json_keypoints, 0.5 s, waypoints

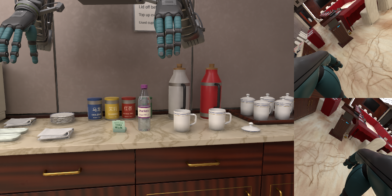R 434 -157 336, 0 0 -100, 100 0 0, 96, tips 15 -12 123, 21 106 124, 4 106 125, -13 107 122. L 487 220 348, 0 0 -100, -100 0 0, 96, tips 15 12 123, 21 -106 124, 4 -106 125, -13 -107 122. Base. Camera 1061 203 317, -99 -4 -14, -4 100 0
{"right": {"points": [433.5, -156.4, 456.1, 375.6, -156.6, 336.1, 491.6, -156.6, 336.2], "thumb": [14.9, -12.0, 123.1], "index": [21.1, 105.6, 124.2], "middle": [3.9, 106.3, 125.3], "ring": [-12.5, 106.7, 121.6]}, "left": {"points": [486.6, 219.9, 467.8, 428.9, 219.6, 347.6, 544.9, 219.6, 347.9], "thumb": [15.0, 12.0, 123.1], "index": [21.1, -105.7, 124.2], "middle": [4.0, -106.2, 125.3], "ring": [-12.6, -106.9, 121.5]}, "base": [0.0, 0.0, 0.000]}

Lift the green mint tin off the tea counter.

{"right": {"points": [432.1, -156.5, 455.5, 374.1, -156.5, 335.5, 490.1, -156.5, 335.6]}, "left": {"points": [485.3, 219.6, 466.1, 427.3, 219.6, 346.1, 543.3, 219.6, 346.1]}, "base": [17.5, -99.6, 0.205]}
